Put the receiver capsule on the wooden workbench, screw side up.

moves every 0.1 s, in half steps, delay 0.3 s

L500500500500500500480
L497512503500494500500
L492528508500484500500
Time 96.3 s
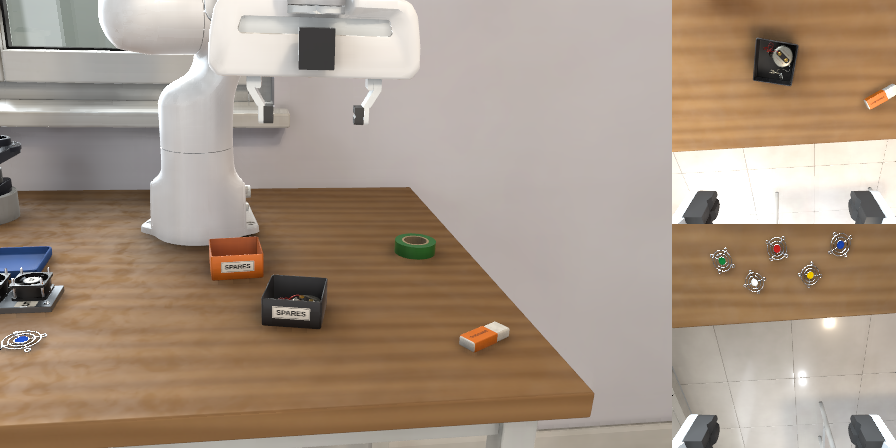C519 R393519370500600500600500507080e304444448 L496531411500600500600500507080e443427504

L486550515500474500500
L483566519500468500500
L480580524500464500500
L475588527500462500500
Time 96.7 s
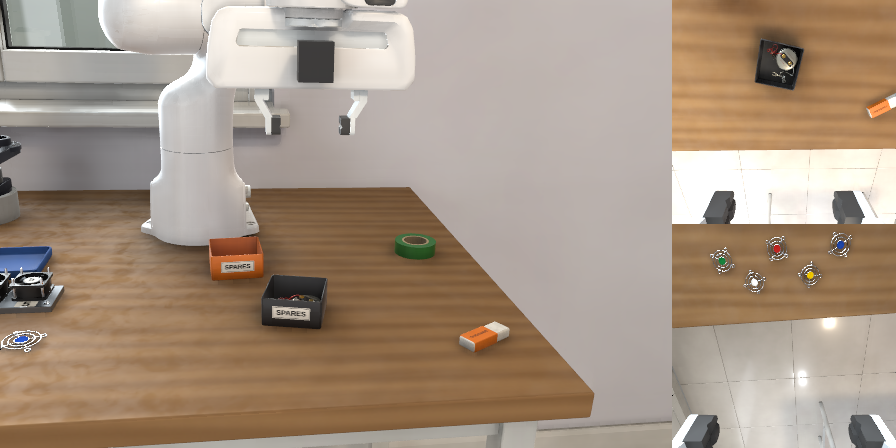C519 R393519370500600500600500507080e304444448 L495535412500600500599500515060e443427503

L475590527500462500500
L477588525498464500500
L480574522498468500500
L483556519500474500500
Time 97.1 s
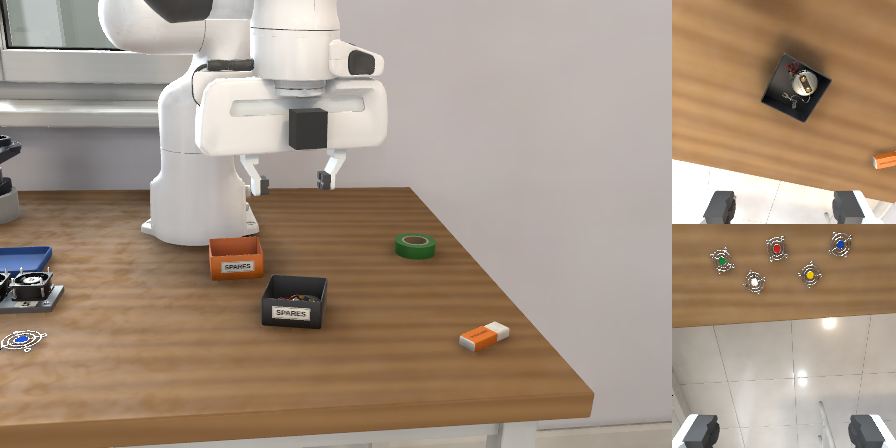C519 R393519370500600500600500507080e304444448 L490553418500600501591500542060e446426497

L491532510500482500500
L497514503
hold
hold
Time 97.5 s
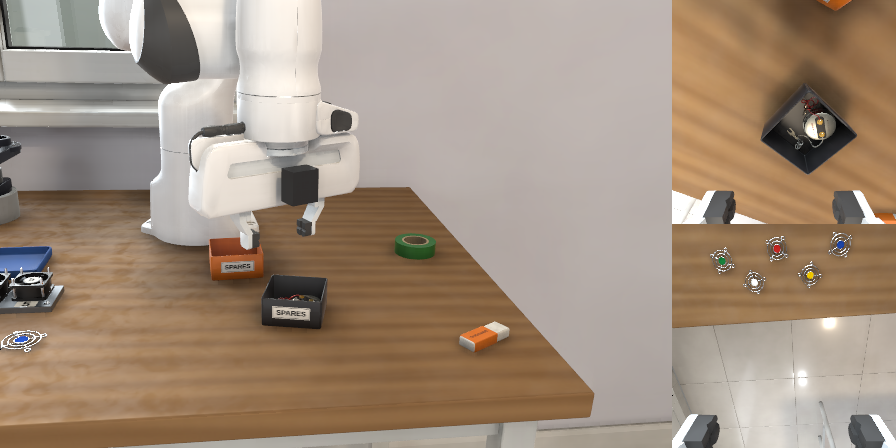C519 R393519370500600500600500507080e304444448 L486567422500600500578500562060e452427485

L500502500
L502520500
L502540500500498500500
L503558503
L504562501500498500500
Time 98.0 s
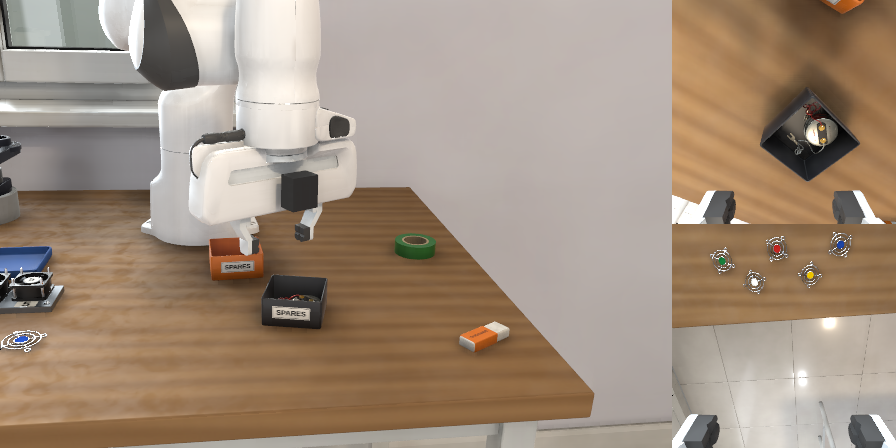C519 R393519370500600500600500507080e304444448 L486568422500600500577500563060e453427483

L501554502
L500540500
L500528500498500500500
L500520500
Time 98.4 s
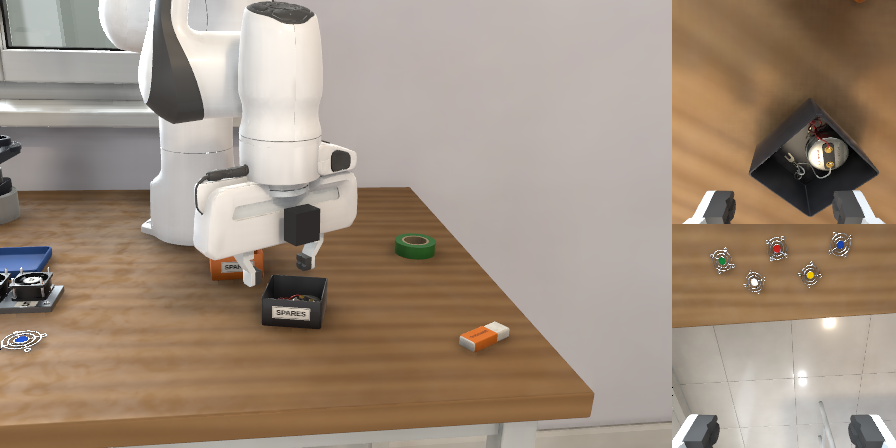C519 R393519370500600500600500507080e304444448 L487579422500600501576500565060e463431471

L500514500
L500510500
hold
hold
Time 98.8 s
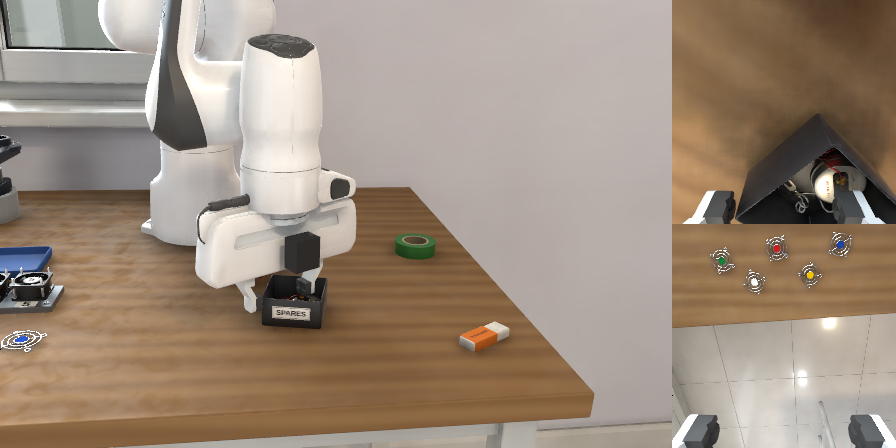C519 R393519370500600500600500507080e304444448 L486586422500600500576500565060e467436463

L500502500500500500492
hold
hold
L500502500500500500492
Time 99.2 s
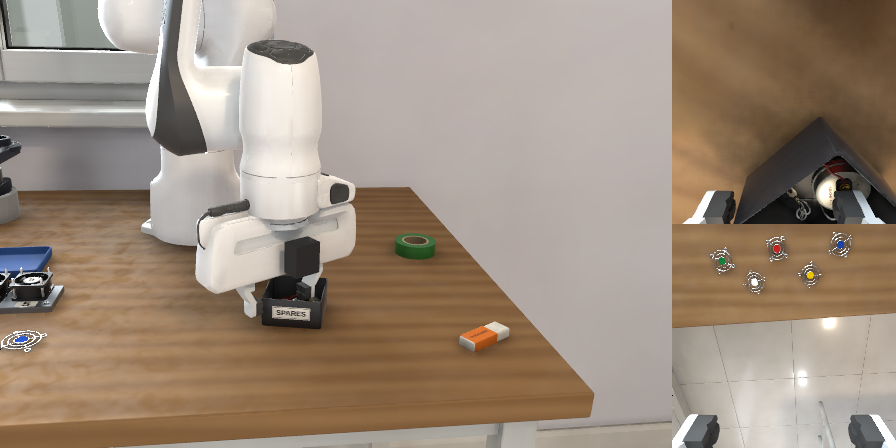C519 R393519370500600500600500507080e304444448 L487587422500600500576500565060e468436462

hold
L500502500500500500494
hold
hold
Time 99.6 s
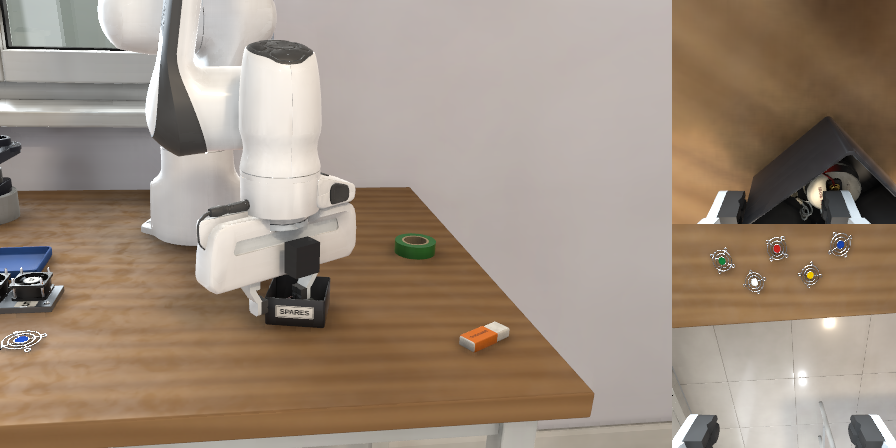C519 R393519370500600500600500507080e304444448 L487587422500600500576500565046e467436462

L500500502
L498490500
L498478500
L502470500
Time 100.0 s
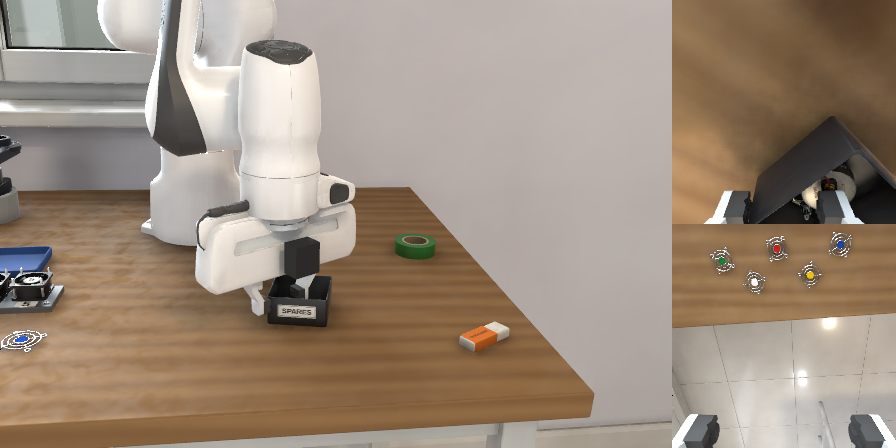C519 R393519370500600500600500507080e304444448 L487587422500600500576499565040e467436462

L507470506
L514482512
L520494517
L522500520
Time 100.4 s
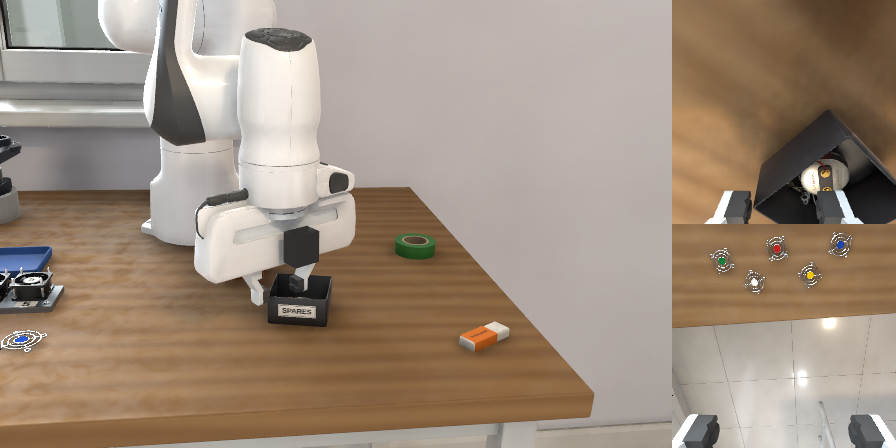C519 R393519370500600500600500507080e304444448 L487583422500600500576500565040e465434466

L521500515
L512500509
hold
hold
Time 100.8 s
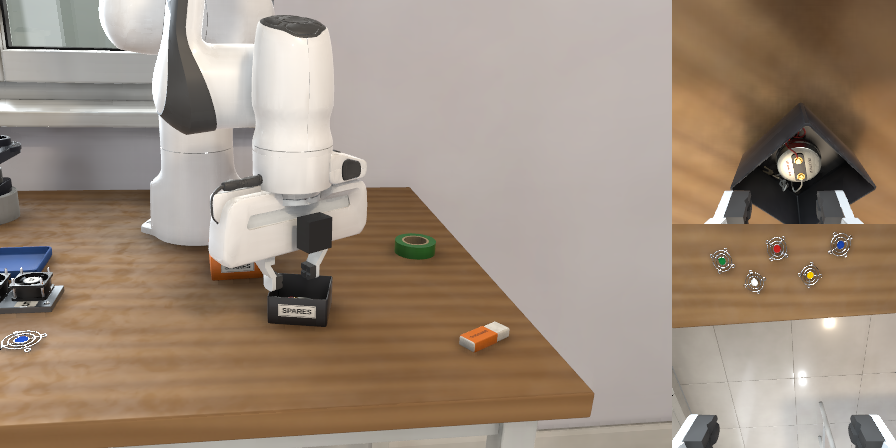C519 R393519370500600500600500507080e304444448 L490581426500600500576500565040e465432470

hold
L502508500
L503518503
L501524502
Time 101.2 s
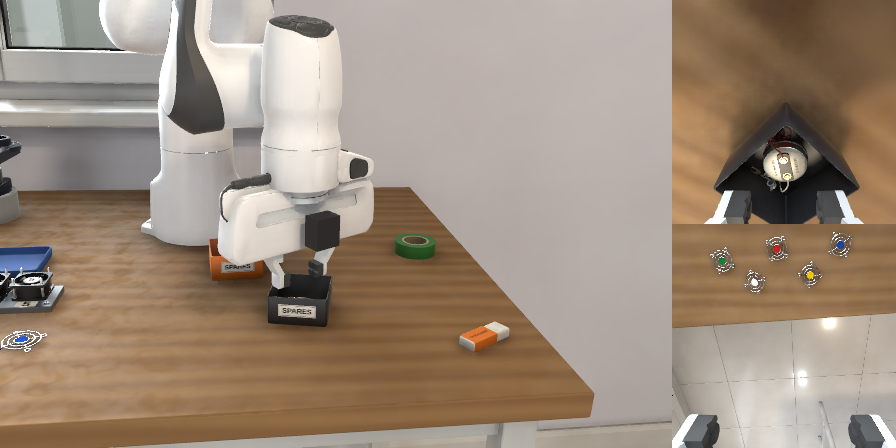C519 R393519370500600500600500507080e304444448 L492581427500600500576500565040e465432471

L500524500
L500522500
L500518500500498500500
L500512500
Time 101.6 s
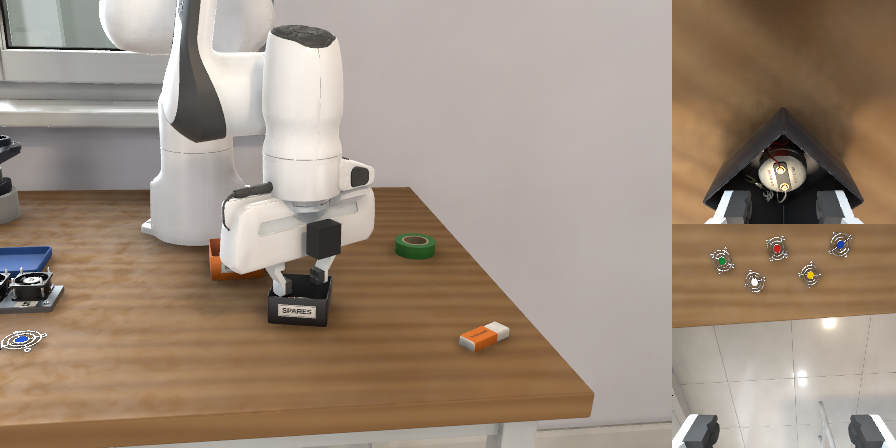C519 R393519370500600500600500507080e304444448 L492584427500600500576500565040e468434467

L500506500
L500502500
L500502500
hold
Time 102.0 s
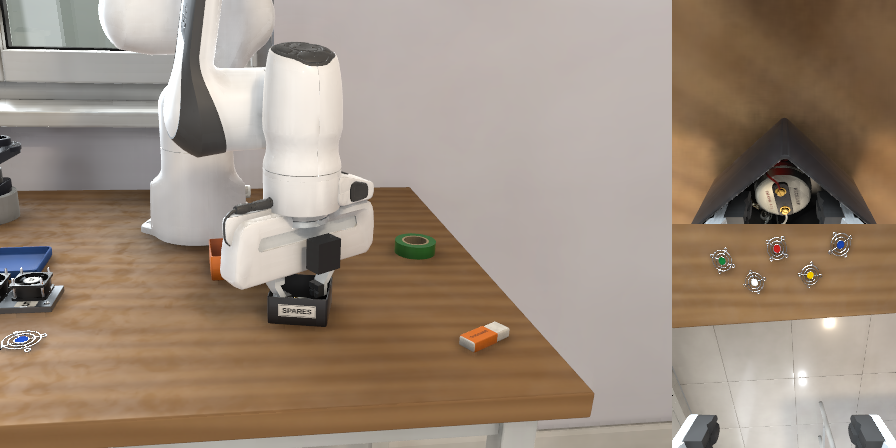C519 R393519370500600500600500507080e304444448 L492588427500600501576500565040e470437463

hold
L500502500500500500492
L500504500
hold
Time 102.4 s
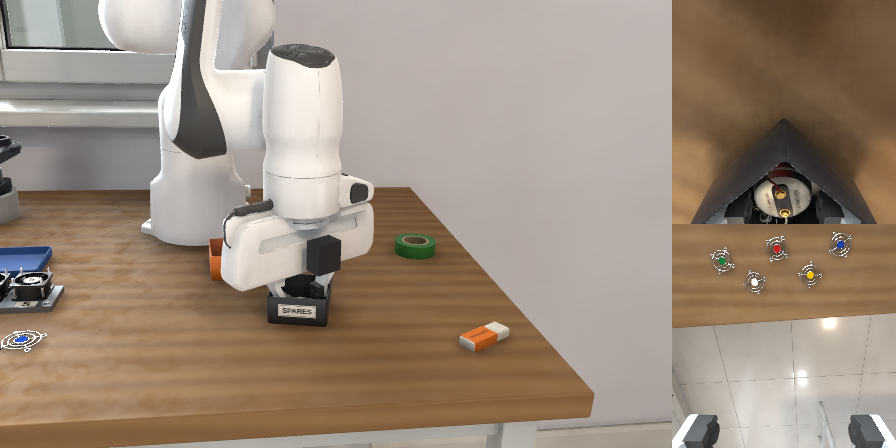C519 R393519370500600500600500507080e304444448 L492588427500600500576500565040e471437462

L500504500500500500490
L500502500500500500503
hold
hold
